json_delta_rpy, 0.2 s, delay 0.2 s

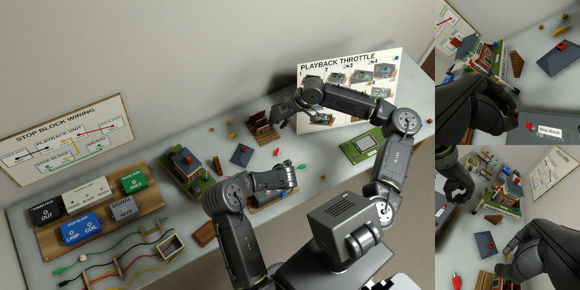R 499 -268 1040, -1 -1 -100, 50 86 -2, 8, tips 13 25 104, 13 54 105, 5 36 63, -8 34 56, -17 33 50. L 416 -87 929, 0 0 -100, -87 -49 0, 8, tips 10 -28 105, 19 -50 105, 5 -49 105, -9 -33 52, -17 -33 47. Base. Camera 67 393 2256, 37 -32 -87, -64 -77 2

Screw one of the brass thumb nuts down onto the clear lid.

{"left": {"position": {"x": 0.4, "y": -0.2, "z": 0.0}, "rotation": {"roll": -0.1, "pitch": -0.2, "yaw": -20.3}, "grip": 0.00, "ring": {"ring_x": 0.1, "ring_y": 0.1, "ring_z": -1.1}, "little": {"little_x": -0.7, "little_y": 0.0, "little_z": -1.4}}}
